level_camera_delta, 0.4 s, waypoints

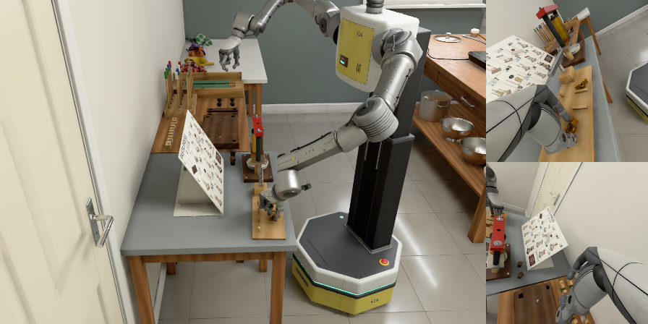R -62 635 1920, 0 100 0, -70 0 -72, 20, tips 16 26 122, 17 76 123, 7 47 80, -11 43 71. L 106 976 1256, 1 100 0, 52 0 -86, 13, tips 15 -30 134, 16 -72 135, 7 -47 81, -11 -43 72. Base. Camera 1007, 0 51 86, 100 0 0

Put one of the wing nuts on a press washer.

R501500500500500500501t500500500i500501500m500500500r500500500 L500506500500500500501t500500500i500500500m499500499r500500500 B500500500
